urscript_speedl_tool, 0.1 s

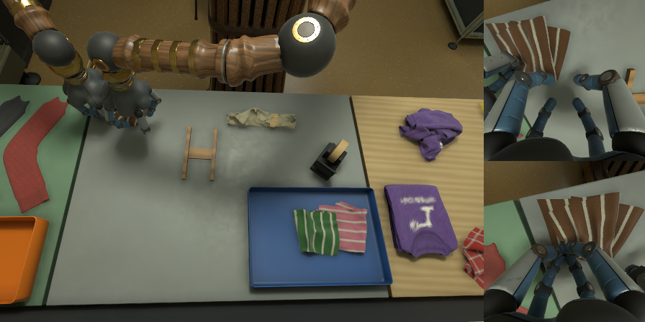R -410 780 485, 1 100 3, 57 2 -82, 5, tips 0 -11 179, 12 -3 177, -1 14 181, -12 1 180. L -283 730 433, -8 100 2, 82 6 57, 58, tips 0 39 179, 39 0 179, 0 -39 179, -38 0 179. Base. Camera 800, 6 93 37, 100 -7 0

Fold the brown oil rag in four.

speedl(in_tool([-0.003, 0.006, -0.009, -0.35, 0.27, -0.02]), a=5) # right
rq_move(255) # right
set_thumb([0.000, 0.000, 0.000]) # right
set_index([0.000, 0.000, 0.000]) # right
set_middle([0.000, 0.000, 0.000]) # right
set_ring([0.000, 0.000, 0.000]) # right
speedl(in_tool([0.024, 0.005, 0.009, 0.00, 0.00, 0.00]), a=5) # left
rq_move(179) # left
set_thumb([0.000, 0.000, 0.000]) # left
set_index([0.000, 0.000, 0.000]) # left
set_middle([0.000, 0.000, 0.000]) # left
set_ring([0.000, 0.000, 0.000]) # left
set_base([0.000, 0.000, 0.00])
